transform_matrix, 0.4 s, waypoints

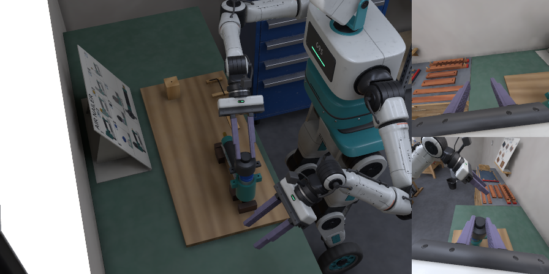R 478 260 271, 15 79 -59, 98 -18 1, 31. L 531 491 234, 77 4 -64, 6 -100 0, 60. Base. Camera 817 1167 1487, -16 -63 -76, -96 27 -3
right matrix: 0.101 0.984 0.147 0.478 0.584 -0.179 0.792 0.260 0.806 0.006 -0.592 0.271; gripper: 0.031
left matrix: 0.637 0.056 0.769 0.531 0.033 -0.998 0.045 0.491 0.770 -0.003 -0.638 0.234; gripper: 0.060
base: 0.000 0.000 0.000

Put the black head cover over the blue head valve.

right matrix: 0.101 0.985 0.142 0.473 0.580 -0.174 0.795 0.261 0.808 0.002 -0.589 0.247; gripper: 0.000
left matrix: 0.632 0.045 0.774 0.531 0.030 -0.999 0.033 0.491 0.775 0.002 -0.633 0.233
